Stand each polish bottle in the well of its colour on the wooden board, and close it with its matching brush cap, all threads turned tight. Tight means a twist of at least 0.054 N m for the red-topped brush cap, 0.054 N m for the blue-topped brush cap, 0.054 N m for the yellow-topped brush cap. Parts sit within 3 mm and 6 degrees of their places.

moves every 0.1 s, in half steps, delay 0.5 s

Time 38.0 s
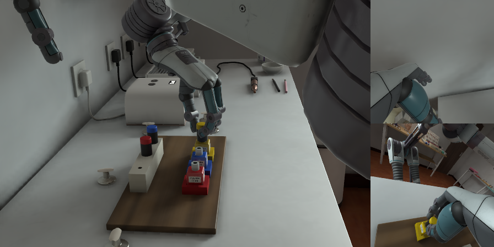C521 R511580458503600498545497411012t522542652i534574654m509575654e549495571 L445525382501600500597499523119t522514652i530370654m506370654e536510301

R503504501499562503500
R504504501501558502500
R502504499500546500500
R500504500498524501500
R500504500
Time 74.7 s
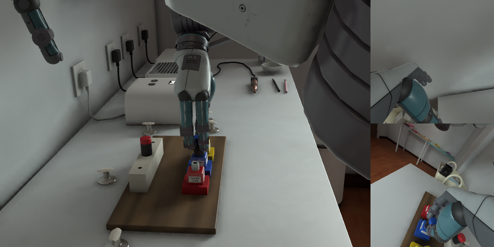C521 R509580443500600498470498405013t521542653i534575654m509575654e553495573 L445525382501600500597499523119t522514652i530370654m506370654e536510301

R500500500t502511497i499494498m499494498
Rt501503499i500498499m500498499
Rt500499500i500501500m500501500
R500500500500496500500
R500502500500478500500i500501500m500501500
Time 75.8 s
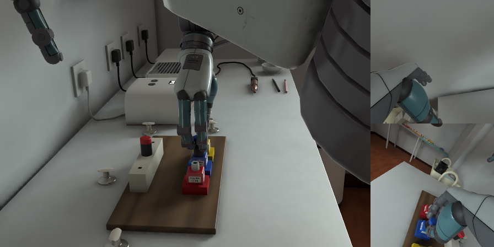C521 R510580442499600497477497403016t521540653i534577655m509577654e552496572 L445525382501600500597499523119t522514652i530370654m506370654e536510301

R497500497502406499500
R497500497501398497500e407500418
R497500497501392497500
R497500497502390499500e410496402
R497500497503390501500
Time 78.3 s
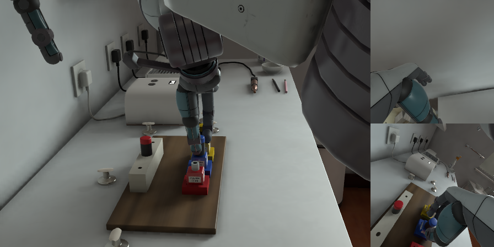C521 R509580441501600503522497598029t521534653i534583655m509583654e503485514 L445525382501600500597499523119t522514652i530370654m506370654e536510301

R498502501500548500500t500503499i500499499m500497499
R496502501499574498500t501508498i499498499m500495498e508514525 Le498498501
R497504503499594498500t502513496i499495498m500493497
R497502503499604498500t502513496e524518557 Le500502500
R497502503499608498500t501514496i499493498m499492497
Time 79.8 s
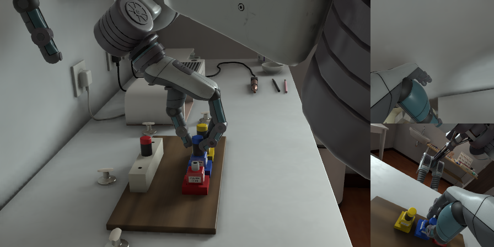C521 R509580442503600500589498455013t522541652i533574654m509575654e525492550 L445525382501600500597499523119t522514652i530370654m506370654e536510301

R503500501498542501500
R503500501498542501500
R502502499498542501500
R500500500500540500500
R500500500500532500500
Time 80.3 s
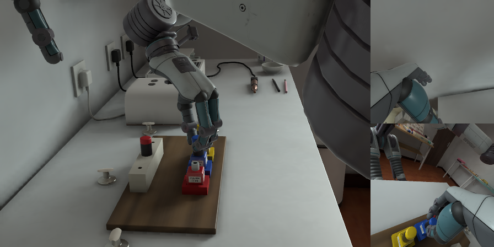C521 R509580442502600498546497411013t521541652i533574654m509575654e539493563 L445525382501600500597499523119t522514652i530370654m506370654e536510301

R500500500498520501500t502511497i499495498
R500500500498516501500t503509498i499496499m500493498
R500500500500514500500t503511497m500492497
R500500500501514502500t504513496i499495498e511508507
R500500500500514500500i499494498m499491496
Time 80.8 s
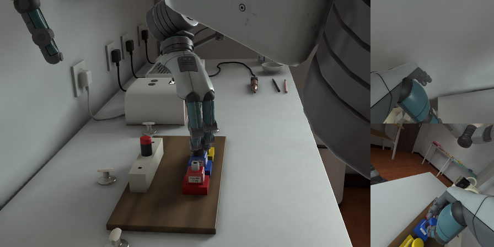C521 R509580442500600497508497400013t520541652i533573654m509575654e547494569 L445525382501600500597499523119t522514652i530370654m506370654e536510301

R500500500500514500500
R500500500500516500500
R500500500500516500500
R500500500500514500500
R500500500500514500500
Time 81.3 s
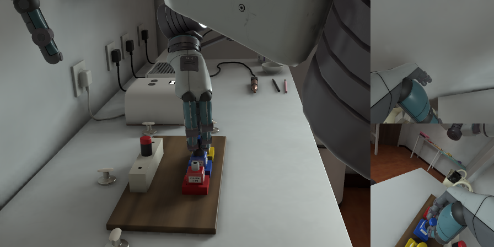C521 R509580442499600497496497400013t519541652i533573654m509575655e550495571 L445525382501600500597499523119t522514652i530370654m506370654e536511301

R500500500500498500500t506513497m500491496
hold
hold
hold
hold
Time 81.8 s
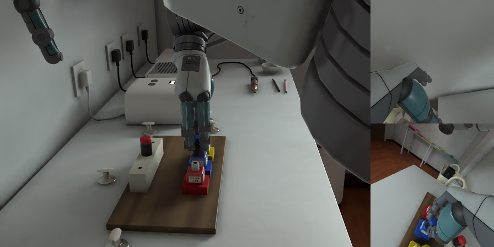C521 R509580442499600497483497402012t518541652i534573654m508575654e552496572 L445525382501600500597499523119t522514652i530370654m506370654e536510301

Rt505509498i499496499m500494498
R500498500t501503499i500499499m500498499
Rt500499500i500501500m500501500
R500496500
R500488500t500499500i500501500m500501500
R500478500500498500500i500501500
R496468499500494500500t500497500i500503500m500503500
R490466501500486500500t501492500i500509500m500509499
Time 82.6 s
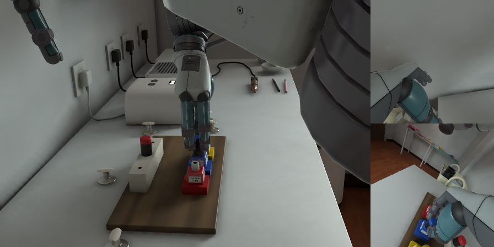C521 R509580442500600497485497401014t519540652i534573654m509575654e551496572 L445525382501600500597499523119t522514652i530370654m506370654e536510301

R480474504500466500500t502491500i499510500
R472484505500446500500t502494500m500506500e459502475
R461492504502432499500t502498501
R457494503501424497500
R454494502499418498500
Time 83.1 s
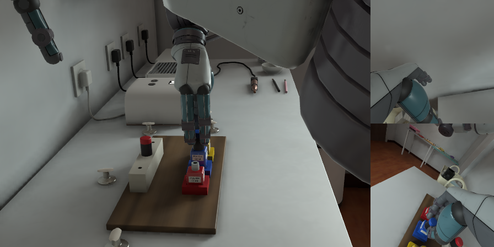C521 R509575442499600497488497401019t518538652i534576654m509578654e552494572 L445525382501600500597499523119t522514652i530370654m506370654e536510301

R453498504500414500500e414494427
R453500504502414499500e413488416
R453502502502414499500e415494411
R453504502502414499500e420498408
R456508506504416501500e429494409
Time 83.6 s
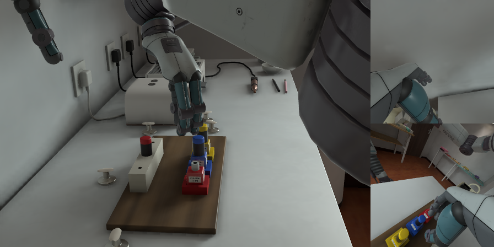C521 R500571443501600497543497410035t521530653i533585654m509586654e536495562 L445525382501600500597499523119t522514652i530370654m506370654e536510302

R459506503503428501500e447490425
R471512503503448501500e460492439
R484510503503468501500e478488465
Re491492484
hold
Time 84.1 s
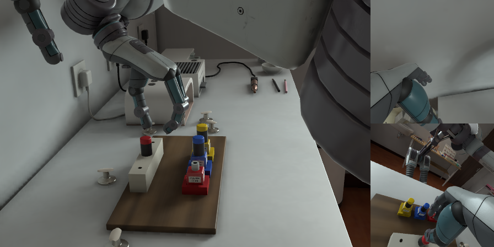C521 R488571445504600497595495468035t521531653i533586654m509586654e516493540 L445526382501600500597499523119t522514652i530370654m506370654e536510301

hold
hold
hold
R500510500502500499500t500503500m500498500
R500520500t500502500i500501500m501500500
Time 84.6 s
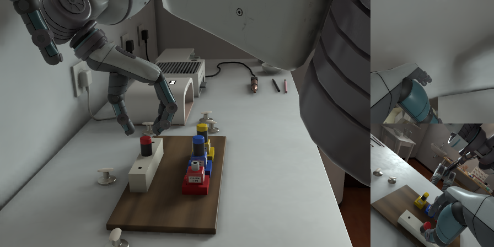C521 R483572445504600499600496501035t521531653i533586654m509586654e511491532 L445525382501600500597499523119t522514652i530370654m506370654e536510301

R500528500502500499500t501506499i500499500m500498500
R500530500t500501500i500500501m500499500
R500528500i500497500m500498500
R500520500t500504499i500499499m500498499
R499510498t500499500i500498500m500499500e496498493
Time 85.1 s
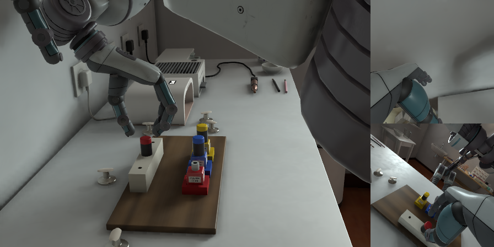C521 R483575445504600500600496501033t521532653i533586654m509585654e510493531 L445525382501600500597499523119t522514652i530370654m506370654e536510301

hold
hold
hold
Rt500501500i500498500m500499500
R501502502t500505500i500495500m500495500
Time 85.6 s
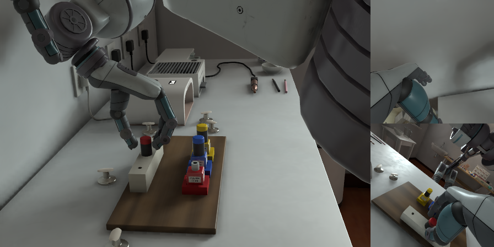C521 R483581445504600500600496501027t522536653i533584654m509583654e510495530 L445525382501600500597499523119t522514652i530370654m506370654e536510301

R501500502t500508500i500495500m500492500
R500496500t500504500i500494500m500496500
Rt500504500i500494500m500495500
Rt500499500i500499500m500499500
Rt500505499i500499499m500497499
R500498500t501511497i499497498m500496498
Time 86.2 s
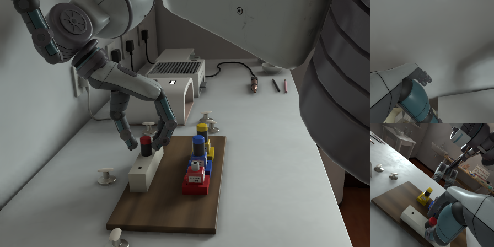C521 R483581445504600500600496501024t522536653i533580655m509580654e510495530 L445525382501600500597499523119t522514652i530370654m506370654e536510301

R500490500t501516495i499494497m500494497
R500478500t501511497i499495499m500496498
R500462500t500510497m499495498
R502452499502498499500t500510497i499494499m499494498e502474499
R512452490502484499500
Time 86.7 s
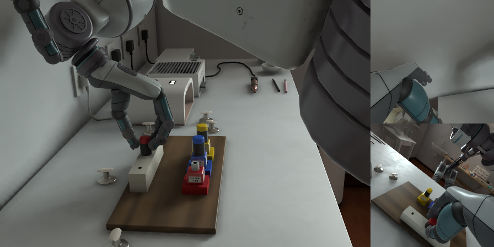C521 R483580445504600500600496501016t522540653i533576654m509575654e510495530 L445525382501600500597499523119t522514652i530370654m506370654e536510301

R526460477500466500500
R541472464500446500500t501513497i499493498m500494498e478478457
R553480454500430500500t501514496m500493498e471476440
R559486448500420500500t501515495m500493497e468484431
R561492447501418502500t501516495i499492498m500492497e471466421
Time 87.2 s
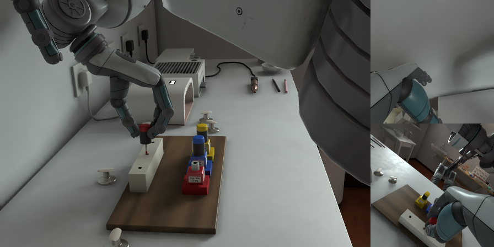C521 R483571445504600501600496503014t522541653i533576654m509575654e510490530 L445525382501600500597499523119t522514652i530370654m506370654e536510301

R560500450503422501500t501515495i499492497e475452420
R555502455502428499500e479464427
R540506466500446500500e485486446
R525512480500466500500e490500468
R512508490500484500500e495500483
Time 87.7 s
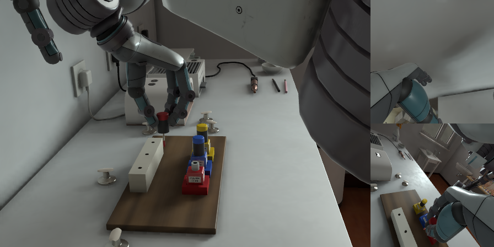C521 R496565434503600502581497558013t522542653i533575655m509575654e503484514 L445525382501600500597499523119t522514652i530370654m506370654e536510301

hold
hold
hold
R500500500
R500504500501500497500
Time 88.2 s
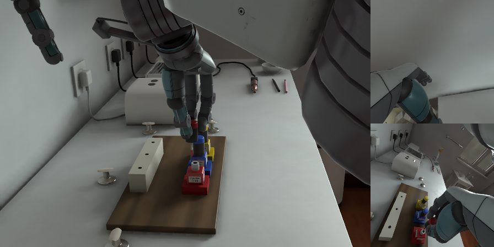C521 R507567425500600504543497590013t522542653i533575654m509575654e500479501 L445525382501600500597499523119t522514652i530370654m506370654e536510301

R499510498
R499512498
R500510500
R500508500
R500510500
R500510500
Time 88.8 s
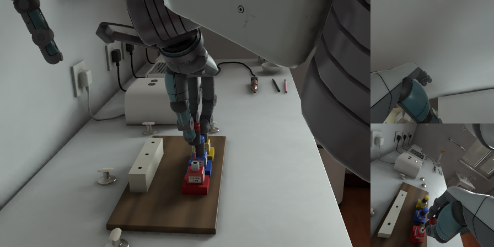C521 R507568425501600504542496591013t522542653i533575654m509575654e499480501 L445525382501600500597499523119t522514652i530370654m506370654e536510301

R500510500
R500510500
R500510500
R500510500
R500510500
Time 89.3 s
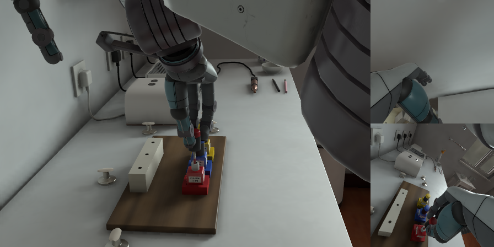C521 R507571425501600504542496591013t522542653i533575654m509575654e499482500 L445525382501600500597499523119t522514652i530370654m506370654e536510301

R500510500
R500508500
R500510500
R500510500500498500500e496500495
R502510499502494499500e498498492
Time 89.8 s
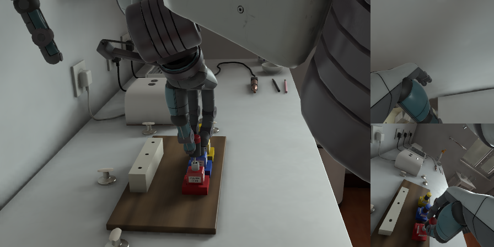C521 R507573425502600504542496591013t522542653i533575654m509575654e498484500 L445525382501600500597499523119t522514652i530370654m506370654e536510301

R502508499500486500500e497498490
R502506499500474500500e497498490
R500502500500468500500e499486484
R502502499500466500500e501464477
R502502499500466500500e502458480
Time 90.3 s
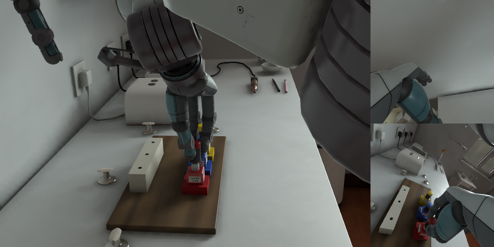C521 R507576425502600505540495591013t522542653i533575654m509575654e498484499 L445525382501600500597499523119t522514652i530370654m506370654e536510301

R502502499501466502500
R502502499501470502500
R500504500500478500500
R498506501500486500500
R500510500
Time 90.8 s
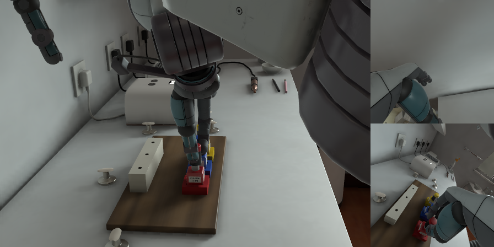C521 R507577424501600505514495599013t522542653i533575654m509575654e498479495 L445525382501600500597499523119t522514652i530370654m506370654e536510301

hold
hold
Ri499493498m499491496
hold
hold
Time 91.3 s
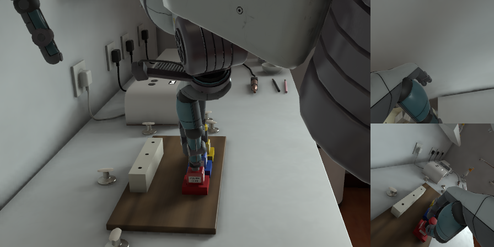C521 R507579424499600505495495600013t522542653i533575654m509575654e498478493 L445525382501600500597499523119t522514652i530370654m506370654e536510301

R500502500500524500500e499500504
R498502501500548500500
R496502501500572500500e500518521
R496502501499590498500e504520532
R494502502499602498500
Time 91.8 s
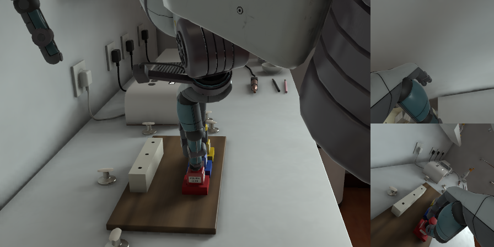C521 R507579424499600505496495600013t522542653i534575654m509575654e498479493 L445525382501600500597499523119t522514652i530370654m506370654e536510301

R495502504499604498500e514522563
R497502503499604498500
R497502503499606498500e523516581
R499502504497606499500
R499502504498604501500e543512602
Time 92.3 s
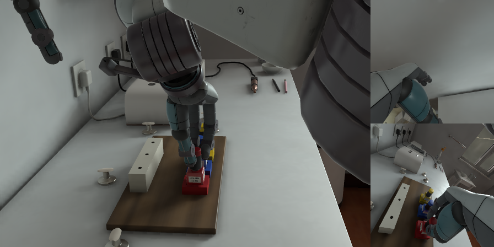C521 R507579425502600505560495580013t522542653i534575654m509574654e498483499 L445526382501600500597499523119t522514652i530370654m506370654e536511301

R500502506497604499500e550506604
R500502506497606499500
R502502506498606501500e570506608
R502502506498604501500e571496599
R502502506496598501500e571490586
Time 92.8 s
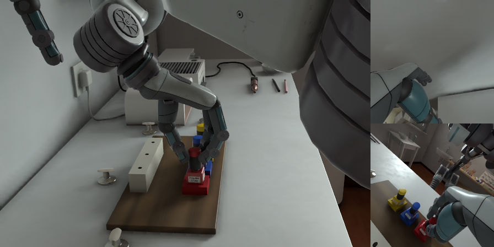C521 R507579425505600501600495496013t522542653i534575654m509574654e506487521 L445525382501600500597499523119t522514652i530370654m506370654e536510301

R503504503496592501500e564482570
R505502503498576501500
R503502501498556501500e534470529
R503502501498544501500
R503502501498540501500e516458503
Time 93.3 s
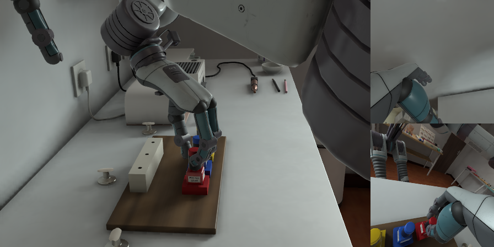C521 R507580426503600497547496412013t522542652i534575654m509574654e522485546 L445525382501600500597499523119t522514652i530370654m506370654e536509301

R504502501499540503500e512456498
R504502501501538502500e512476505
R504502501500538500500e512510513
R503502501500536500500e517540528
R503502501499526503500
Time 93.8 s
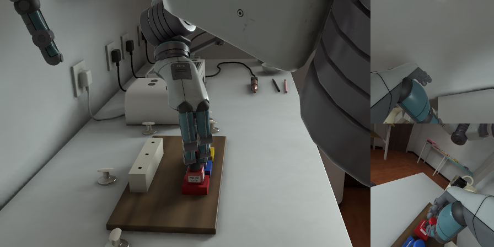C521 R507580427502600496499496400013t522542653i534575654m509574654e531477553 L445525382501600500597499523119t522514652i530370654m506370654e536510301

hold
R500502500
R499502498500500500500
hold
hold
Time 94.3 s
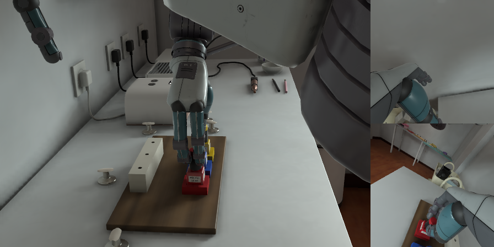C521 R507580427500600495471495404013t521542653i534575654m509574654e534480557 L445526382501600500597499523119t522514652i530370654m506370654e536510301

R501500502t501513496m500493497
Rt500506498i500497499m500497498e503512503
Rt500499500i500501500m499500500e504518507
R502500499502496499500m500501500e499512504
R500500500500482500500e497498499
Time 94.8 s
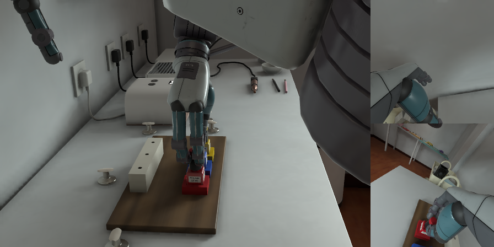C521 R507580427499600495470495405013t522542653i534575654m509574654e535481558 L445525382501600500597499523119t522514652i530370654m506370654e536510301

R499502503500468500500t500499500i500501500m500501500e494500494
R497502503500458500500t500498500i500502500m500502500e492520496
R496500501500454500500t500494500i500506500m500506500e492540502
R498502501497452499500t500494500e489556499
R498500501497450499500
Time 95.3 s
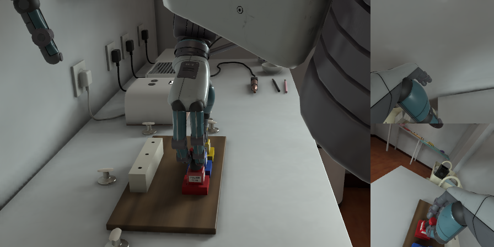C521 R507580427500600495475495403016t521540653i534577654m509576654e535482558 L445525382500600500597500523119t522514652i530370654m506370654e536510301

R496498501500444500500i500501500
R497498499500430500500
R497500497498418501500
R495500497498408501500e435514428
R495502497500400500500
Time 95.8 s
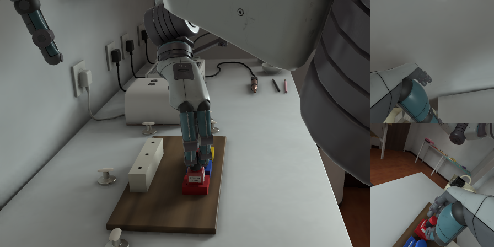C521 R507580427502600495522494403029t521534653i534583654m509582654e532492557 L445525382501600500597499523119t522514652i530370654m506370654e536511301

R496500495501394502500e424498398
R499504496503394503500e429494395
R498500494503394503500e437488394
R498498494501394504500e445478394
R499502496501394504500e453470397
